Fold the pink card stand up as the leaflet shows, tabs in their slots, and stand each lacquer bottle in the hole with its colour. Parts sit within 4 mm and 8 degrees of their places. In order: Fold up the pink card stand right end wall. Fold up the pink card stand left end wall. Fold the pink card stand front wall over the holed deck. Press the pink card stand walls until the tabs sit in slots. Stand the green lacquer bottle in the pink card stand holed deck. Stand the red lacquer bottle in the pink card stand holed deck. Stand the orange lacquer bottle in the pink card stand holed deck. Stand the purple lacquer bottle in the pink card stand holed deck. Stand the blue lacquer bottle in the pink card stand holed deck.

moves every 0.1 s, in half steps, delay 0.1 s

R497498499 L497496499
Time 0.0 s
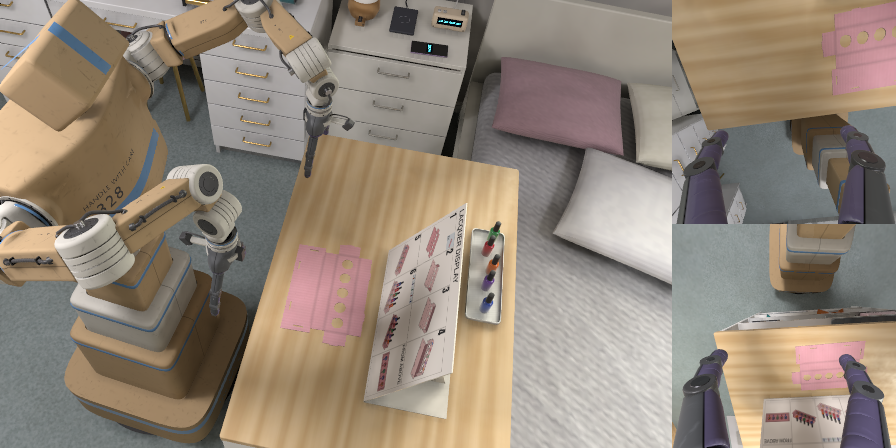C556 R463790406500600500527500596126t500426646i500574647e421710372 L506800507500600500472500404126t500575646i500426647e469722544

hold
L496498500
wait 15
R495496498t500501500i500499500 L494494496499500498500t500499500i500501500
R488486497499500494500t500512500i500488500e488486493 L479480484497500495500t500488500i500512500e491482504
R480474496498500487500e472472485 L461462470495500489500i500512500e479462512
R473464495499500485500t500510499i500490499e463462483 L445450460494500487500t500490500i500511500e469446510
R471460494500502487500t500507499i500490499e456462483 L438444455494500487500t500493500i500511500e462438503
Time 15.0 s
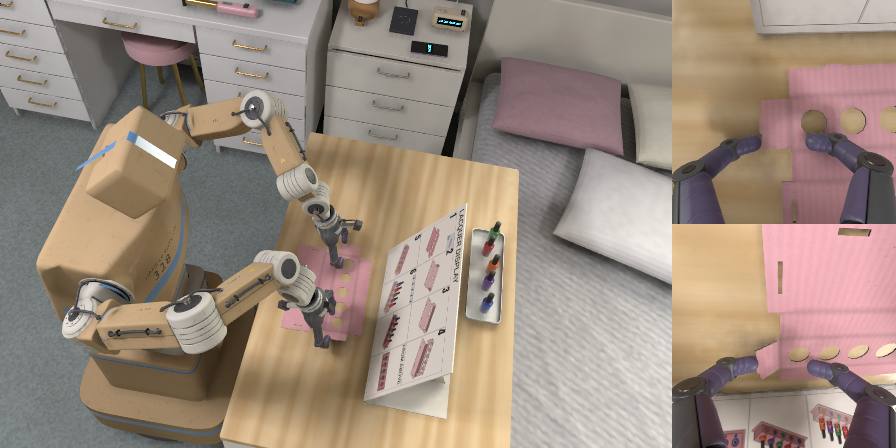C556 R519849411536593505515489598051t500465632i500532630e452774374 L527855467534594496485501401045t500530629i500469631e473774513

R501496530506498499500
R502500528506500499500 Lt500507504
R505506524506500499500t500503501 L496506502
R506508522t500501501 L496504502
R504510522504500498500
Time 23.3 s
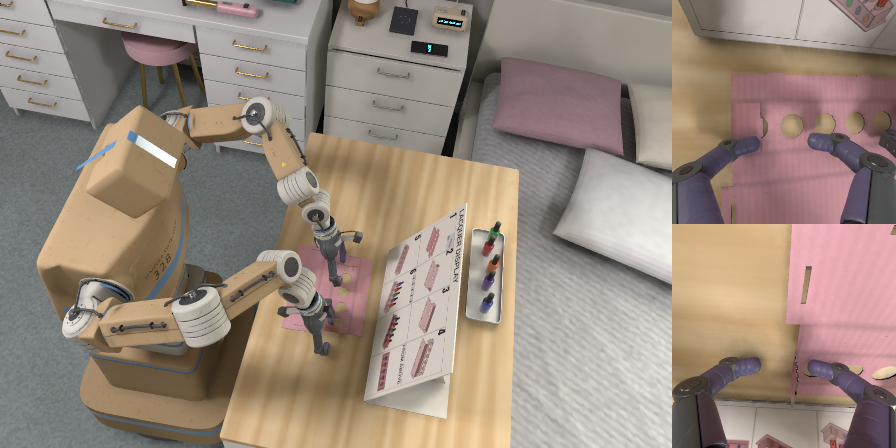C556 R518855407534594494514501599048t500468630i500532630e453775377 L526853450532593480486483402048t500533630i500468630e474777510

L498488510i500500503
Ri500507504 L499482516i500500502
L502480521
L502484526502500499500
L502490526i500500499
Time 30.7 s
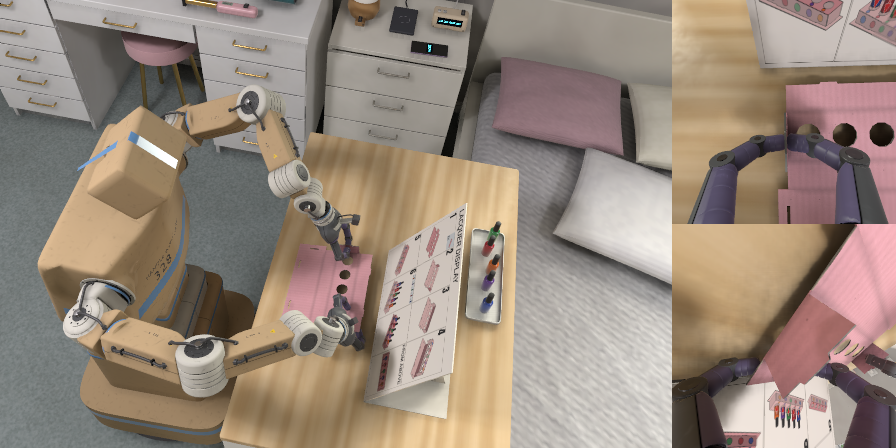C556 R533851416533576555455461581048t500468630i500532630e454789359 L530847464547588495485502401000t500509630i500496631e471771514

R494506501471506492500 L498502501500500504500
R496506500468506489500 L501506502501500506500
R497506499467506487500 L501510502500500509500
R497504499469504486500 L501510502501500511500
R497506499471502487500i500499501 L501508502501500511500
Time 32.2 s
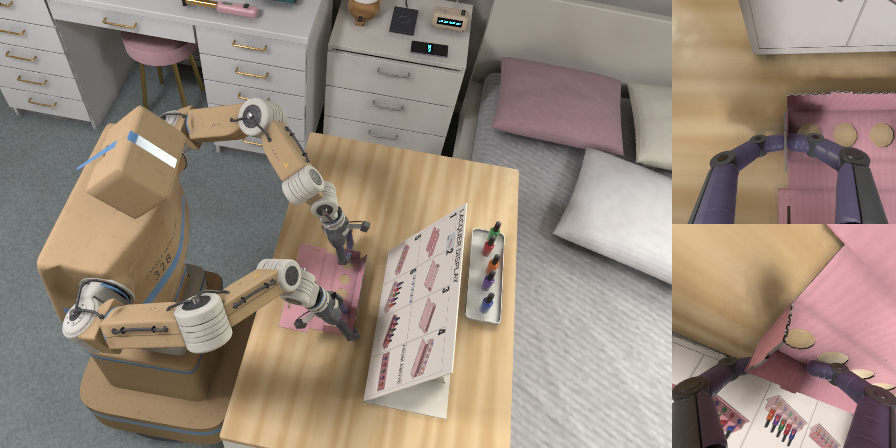C556 R531854415557582504466519592048t500467631i500531630e454777376 L531852464534594496485502401000t500510630i500497631e472775508

R493504495484522494500t500502499
R493506495488520497500i500500504
R494506496490516498500i500501504
R496506495493512499500t500501499
R496508495493506499500i500502504
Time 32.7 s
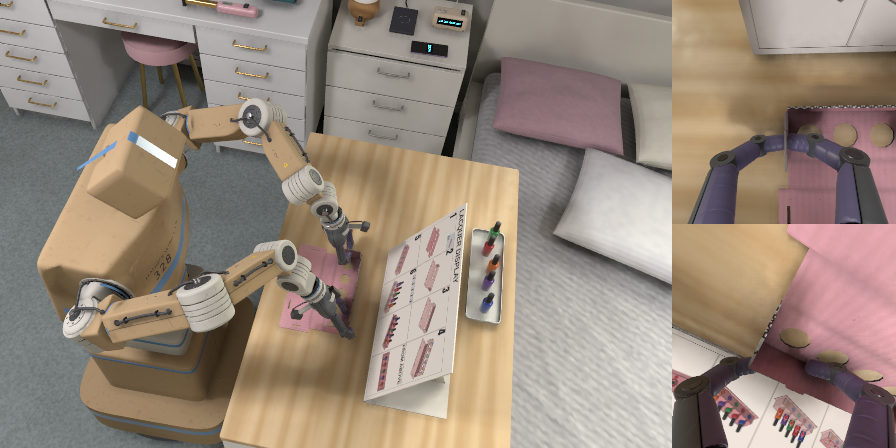C556 R530853415559580490480526594045t500468631i500530631e454776385 L531852464534594496485502401000t500510630i500496631e472775508

R497508495t500500499i500503504
Rt500500499
Rt500500499i500504504
R498510496498496501500t500499500
R500510496500490500500t500500501i500504503
R502510495503486501500i500505503
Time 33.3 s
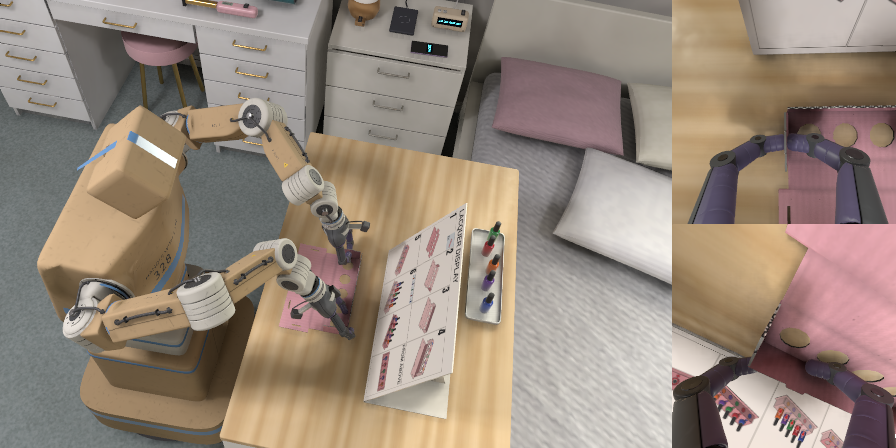C556 R530853415559580491479526594046t500467632i500530631e454776386 L531852464534594496485501401000t500510630i500497631e472775508

R503512496505484502500
R503514496509482505500
R504514498512482507500
R502514499513482509500i500504503
R502514499513482509500
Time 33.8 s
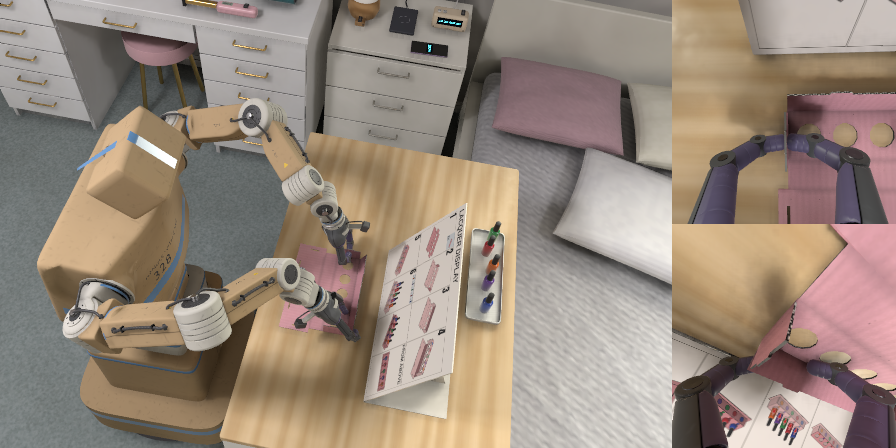C556 R532854415556582507464517592047t500467633i500531631e454777376 L531852464534594496485502401000t500510630i500496631e472775508

R505508496516486510500t500500499i500505503
R505504491519492511500
R506500481513496509500t500500499
R503494474t500500498
R499482476t500501499i500495499
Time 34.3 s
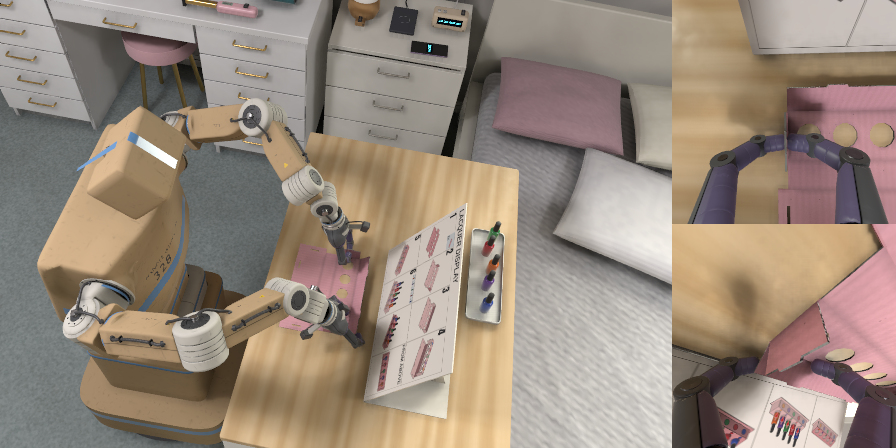C556 R533854413548585522456502590053t500467631i500537633e454780368 L531852464534594497485502401000t500510630i500496631e472775508

R493466486t500503499i500490497
R490446498t500505499i500487495 L496498502
R490440507t500505499i500490497e487470511
R493458508t500497500i500504500e493478512
R495482504
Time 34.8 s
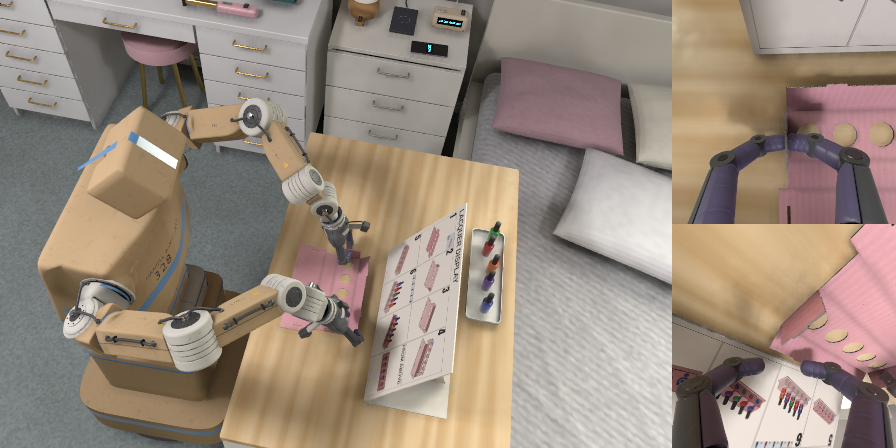C556 R532844411548585522456502590035t500472630i500524629e451775366 L531852464534594497486502401000t500509630i500496631e472775508

L498500501
Rt500499500
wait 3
R500498500
hold
hold
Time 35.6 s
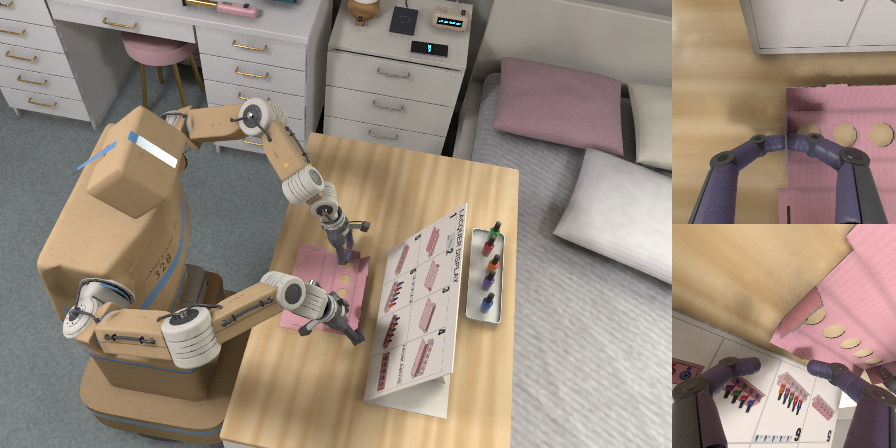C556 R532843411548585522456502590047t500468630i500532630e450774367 L531852464534594497485502401000t500509630i500496631e472775508

hold
R480490519505504497500t500511500i500489500
R463484534509510496500
R450480542509512496500t500513500i500488500
R441482547510512497500t500509500i500488500
R437488549512512497500i500489500
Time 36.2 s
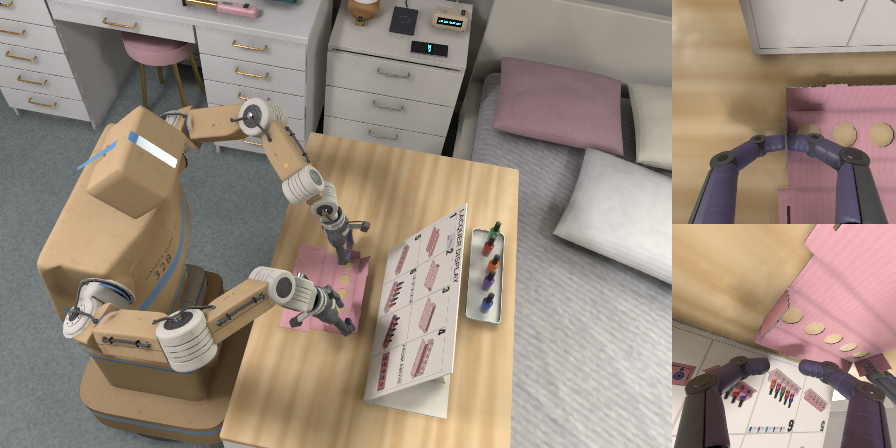C556 R526841416551582524461498592026t500479630i500521630e448772364 L531852464534594497485502401000t500509630i500496631e472775508

R433492546512512497500t500505500i500495500e488486497
R431498540510512497500t500499500i500499500e490486503
R428504540510512497500t500499499i500495498e494488505
R430514534512512497500t500502500i500498500e498494505
R430522530512510497500t500503498i500495498e501496511
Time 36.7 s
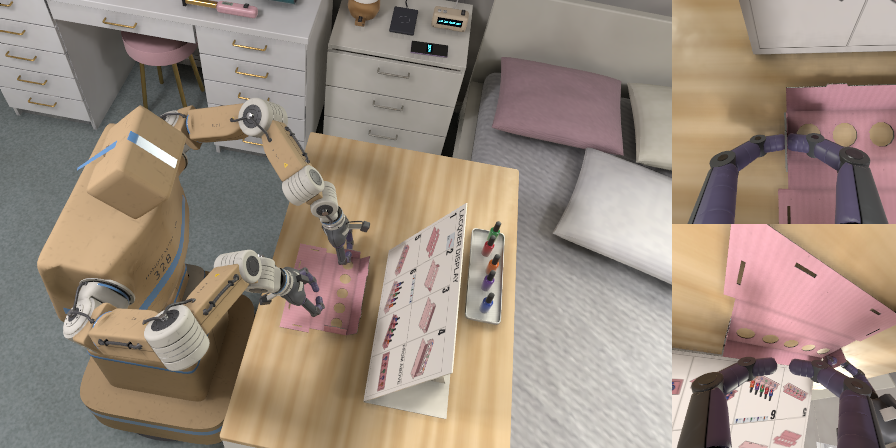C556 R509840427557578525471491595011t500484630i500512630e445768364 L531852464534594497485502401000t500509630i500496631e472775508

R432534524510510497500t500508496i500490495
R443542519510512497500t500501500i500498500
R458544514510512497500t500503499i500495498
R478538506510510497500t500499502i500506503
R490530503506506499500
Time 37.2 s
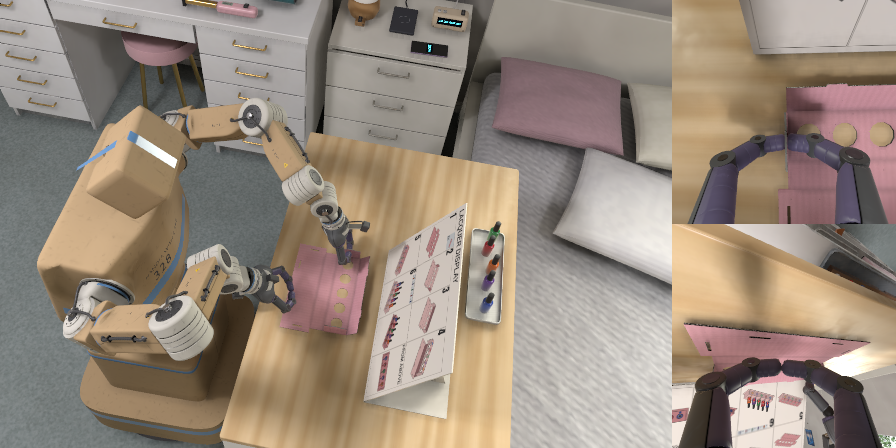C556 R494849433562574526480482596000t500489628i500505628e447768369 L531852464534594497485502401000t500509630i500496631e472775508

R496526500t500499502
R498518501
R498514501
R496512502500500500500
R496510502
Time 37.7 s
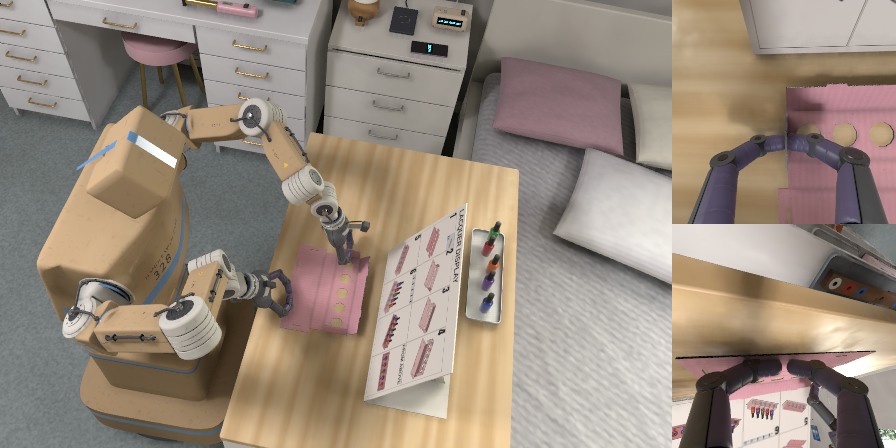C556 R494854433564572526483480596004t500490629i500511630e450772370 L531852464534594497486502401000t500509630i500496631e472775508

Rt500498503
hold
Rt500497503 L496498502499502498500
Rt500496503 L495488503497504490500
Rt500496504 L488478503497506479500
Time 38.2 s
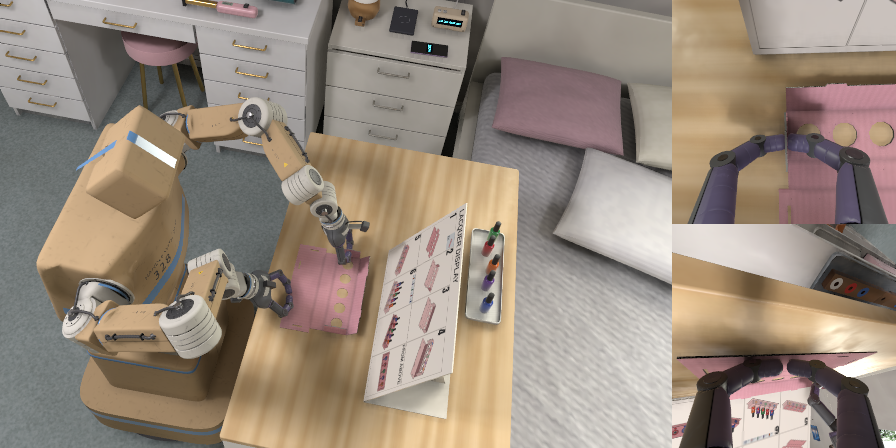C556 R494855433564572526483480597003t500491628i500511630e450772371 L531852464535594496485502401000t500510630i500496631e472775508

L478464504496504473500
Rt500495504 L468458507495502471500
Rt500495505 L459460507496502473500
L450466507496502473500
Rt500494505 L444476505494502474500t500489492i500517486
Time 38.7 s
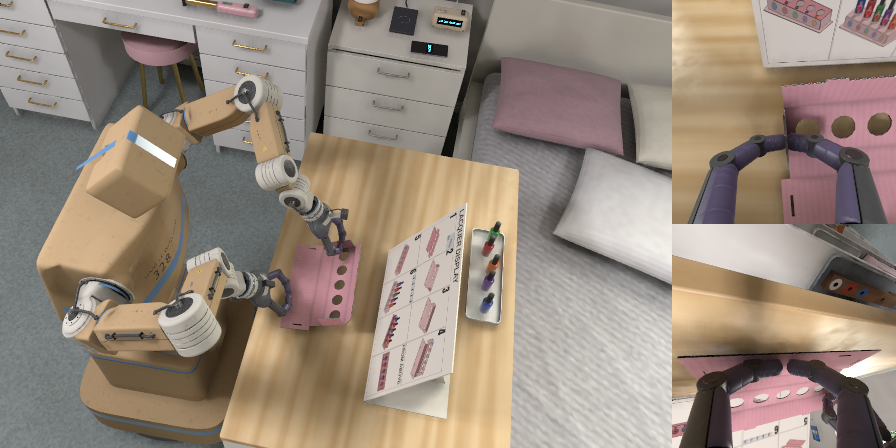C556 R493854433564573526483481597004t500491629i500511630e450771371 L525844466556583492483502401000t500509631i500496631e469768518

L441486507495502476500
Rt500493506 L441498507497502481500
L444504505497500486500
Rt500493506 L451512504499500489500
Rt500493506 L462518503500500491500
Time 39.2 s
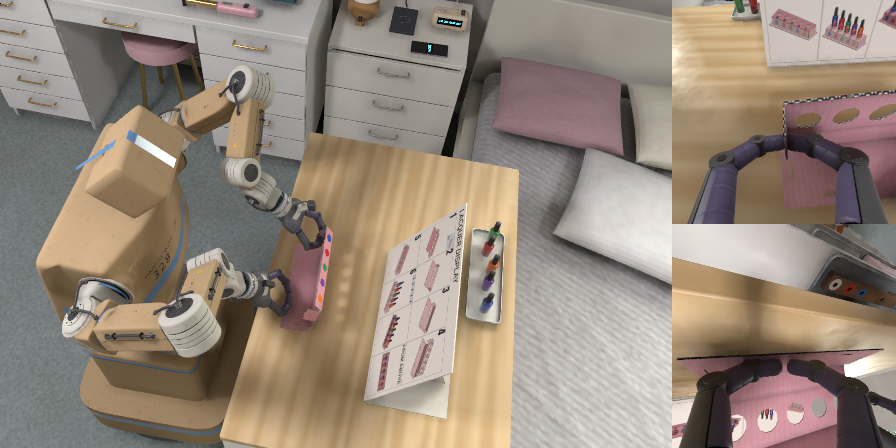C556 R493854433564573526483480597004t500490629i500511630e450772371 L512842468570570488483501402000t500509630i500496631e465762519

Rt500492506 L474518502500500496500
Rt500492507 L487516502
L504516498500500500500
L518520496502500499500
Rt500491507 L525526497501500497500
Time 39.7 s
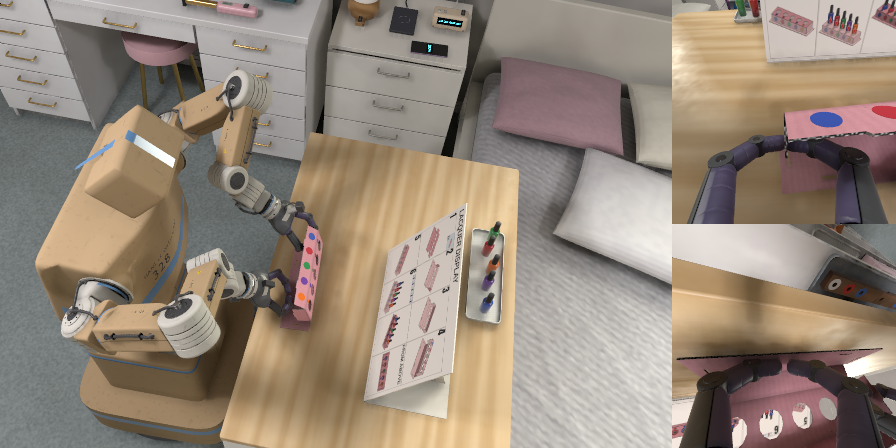C556 R493854433564572526483480597004t500490629i500511630e450772371 L508844468574567488483501402000t500509629i500495630e464762515

L524530495498500496500t500491494i500518488
L518532496498500496500
L513530496
Rt500490507 L507526496501502497500
L505518497500502500500
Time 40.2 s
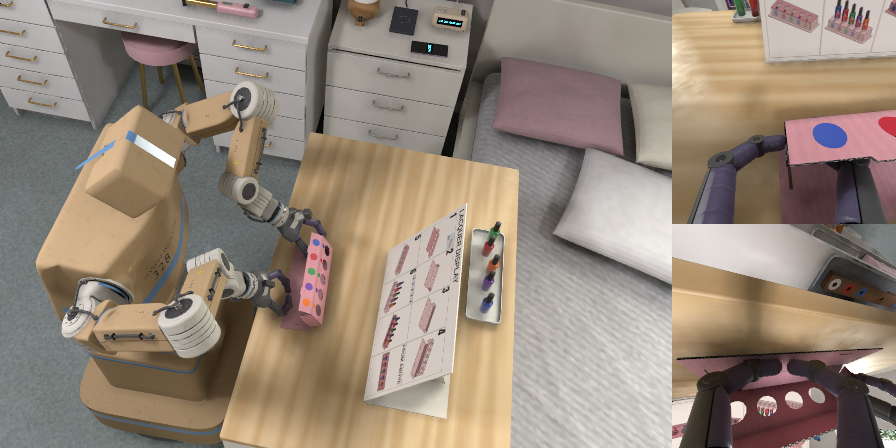C556 R493854433564572526483480597004t500490629i500511630e450772371 L514850468576564488483501401000t500509629i500495630e468767512

L500502496500502504500
L498488496503500510500e494488514
L504472494504500513500e489480523
Rt500490508 L510462493503500516500
L509472496502500513500
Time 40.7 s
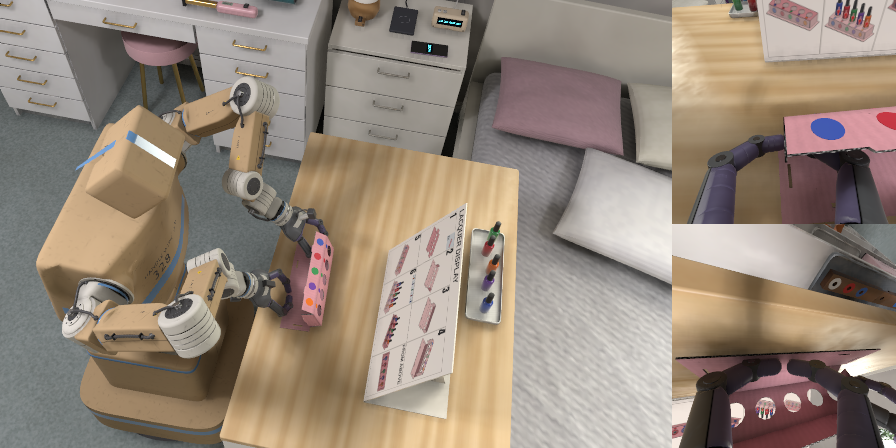C556 R493854433564572526483480597005t500489630i500511630e450772371 L515848467571569489483502402000t500509629i500495630e468766515

L503488496
Rt500490507
hold
Lt500493496i500514490
Lt500498499i500505497
Lt500501500i500499500
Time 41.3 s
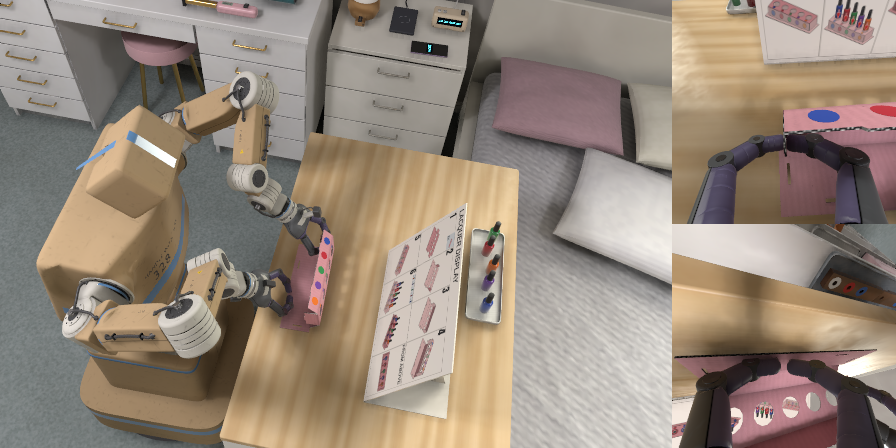C556 R494854433564572526483480596006t500489630i500511630e450772371 L516846467568572489483502402000t500509629i500495630e467765518

Lt500503500i500497500
Lt500505500i500495500
Lt500509500i500490500
Lt500505500
Lt500501500i500495500
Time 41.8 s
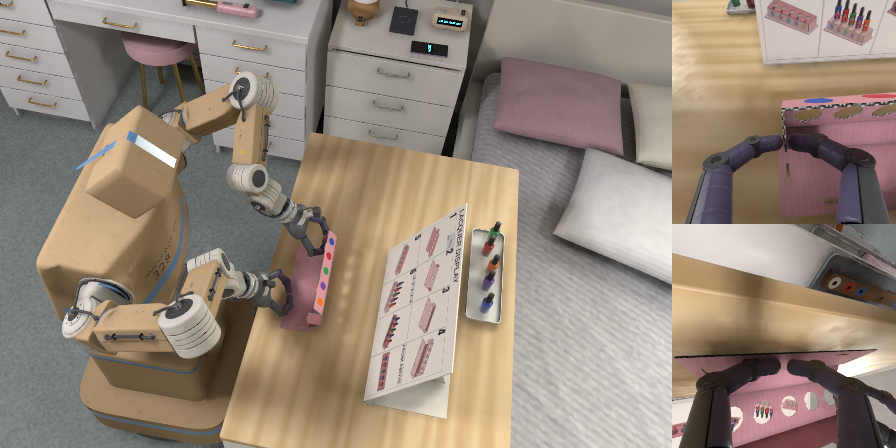C556 R494854433564572526483480596005t500489630i500511630e450772371 L516846466569572489482502402008t500515630i500490631e467765518

Rt500491506
L498496501
L495494503
L488488503
L481480503
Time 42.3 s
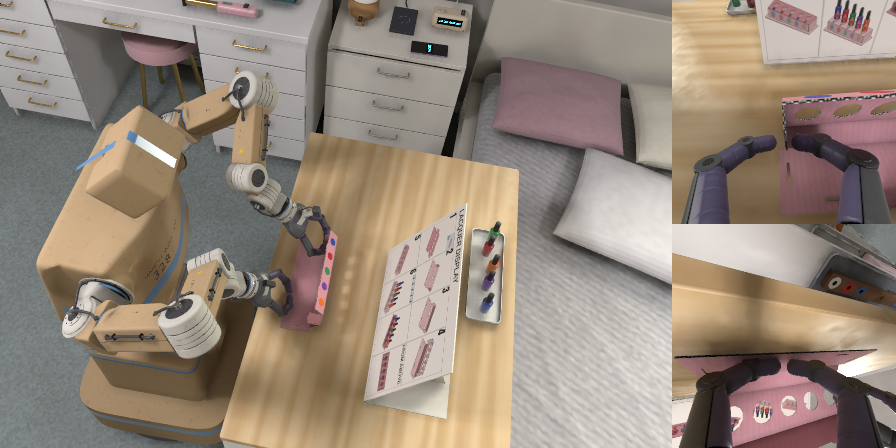C556 R494854433564572526483480596005t500489630i500511630e450772371 L515845467569572489482502402014t500516630i500485631e467765518

L473470504
L469466504498498501500
L475464503492488506500
L487468502484476512500
L496466500478470515500
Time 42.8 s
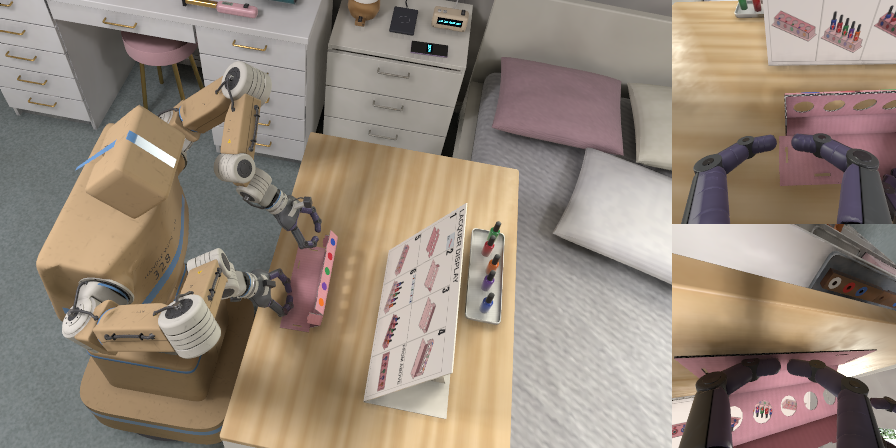C556 R494854433564572526483480596006t500488630i500511630e450772371 L509838468567573490488497401014t500516630i500485631e463760520

L497464499477470516500
Rt500492506 L496460497477468516500
L498462496477468518500e489488505
L503464492479470517500e481482498
L505464488478470515500e481484494
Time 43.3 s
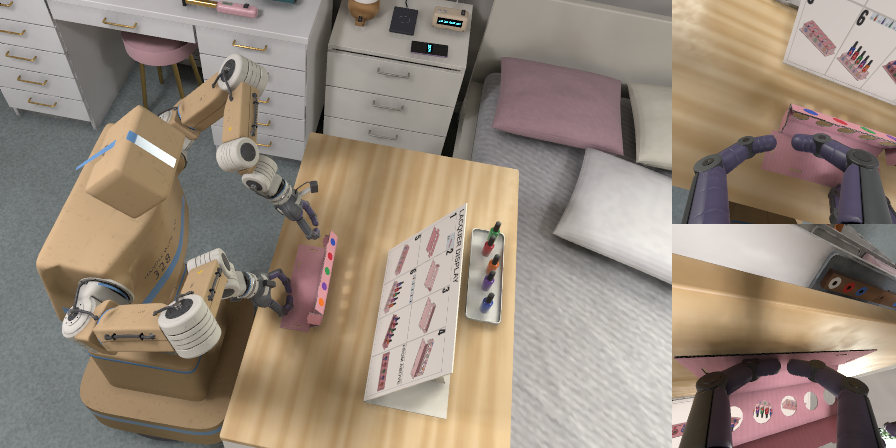C556 R494854433564572526483480596006t500488630i500511630e450772371 L509829467558581492517477404014t500516630i500485631e460757523

L508466485478470515500
L512470483478470515500
L517474480478470515500
L521478479477470516500
L523482478477470516500
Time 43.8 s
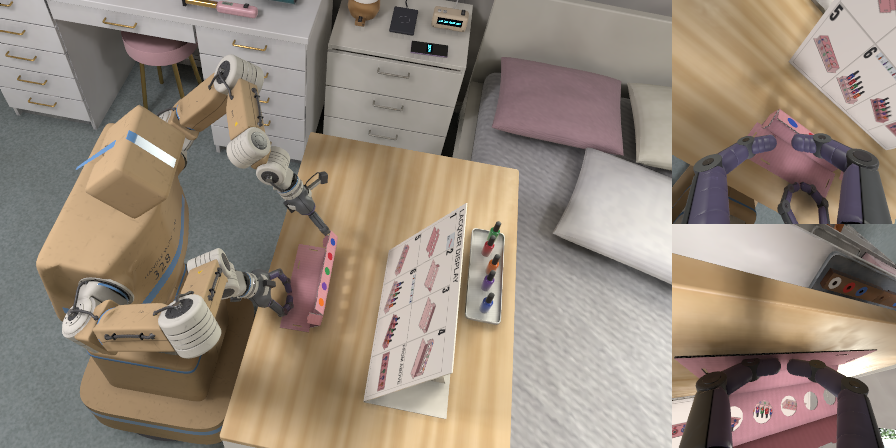C556 R494854433564572526483480596005t500489630i500511630e450772371 L512822463549586490546465418014t500516630i500485631e458756520

L525488479477468516500
L525492479478470515500
L527494478478470513500
L528498480478470513500
L529502481478470513500
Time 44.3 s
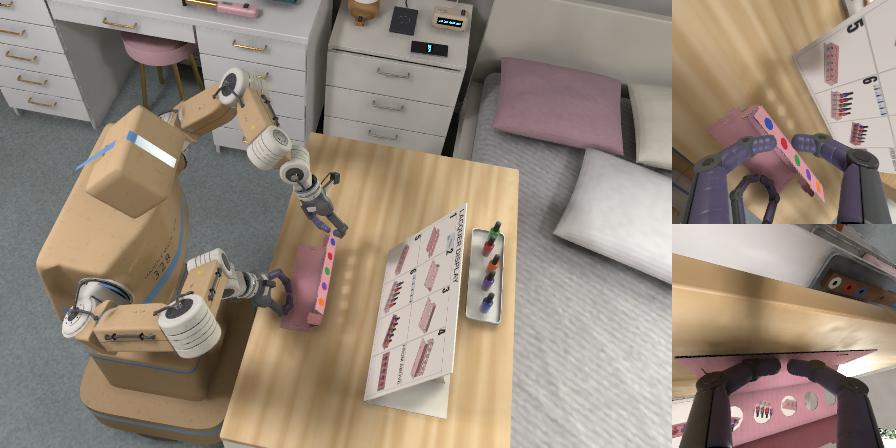C556 R494854433564572526483480596005t500489630i500511630e450772371 L519820457540590484571459443014t500516630i500485631e461760514

L530504483478470515500
Rt500492506 L530506483477468516500
L531508485476468514500
Rt500493505 L529510486478470513500
L522510491478470515500
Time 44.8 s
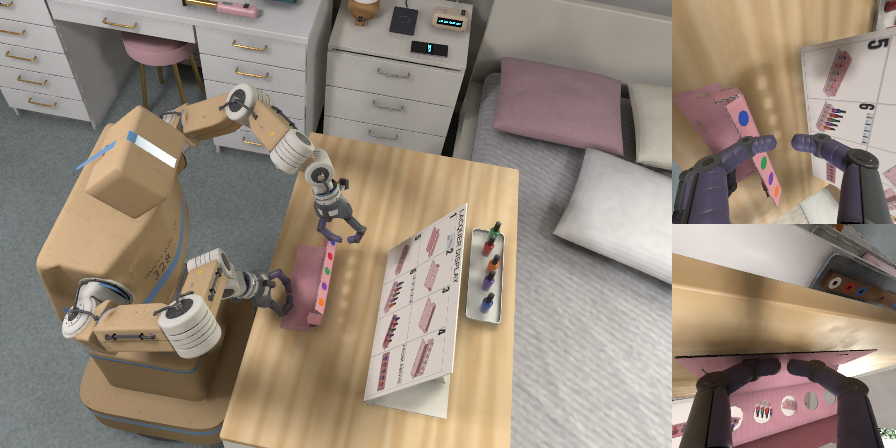C556 R494854433564572526483480596005t500489630i500511630e450772371 L527822452532591476588462473014t500516630i500485631e466766508

L515506495478472515500
L507502496485482510500
L502500499495492503500
hold
hold
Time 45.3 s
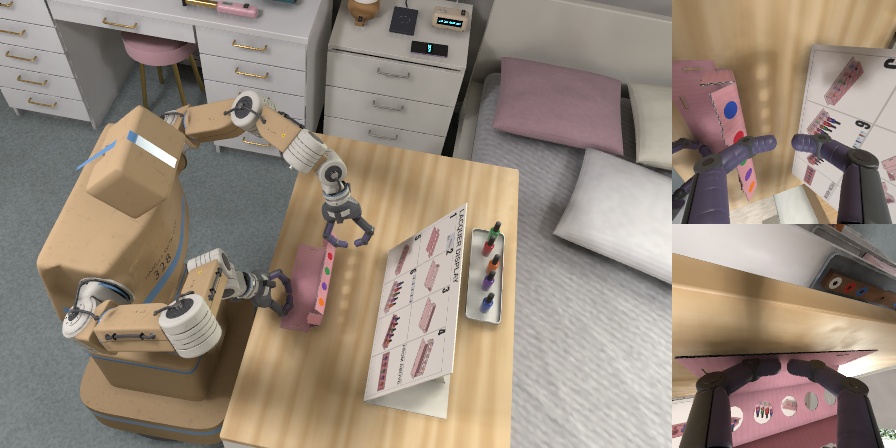C556 R494854433564572526483480597005t500489630i500511630e450772371 L530823451529591470594467493014t500516630i500485631e468770507

hold
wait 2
L488522508500496500500
L478542513500494500500
L461534517501496506500e512502548
L448514512502502513500e499490530
